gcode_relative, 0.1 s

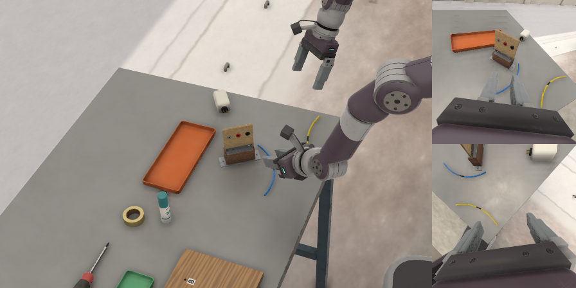R 500 -238 927, 29 30 -91, 64 -77 -5, 94. L 547 66 904, 65 -53 -54, -64 -77 -2, 30. Camera 331 1307 2204, 20 -68 -70, -97 -21 -7

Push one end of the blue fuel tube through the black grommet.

T2 G91 G1 X5.8 Y-19.4 Z-10.9 A-0.1 B0.3 C-2.0 S22.3
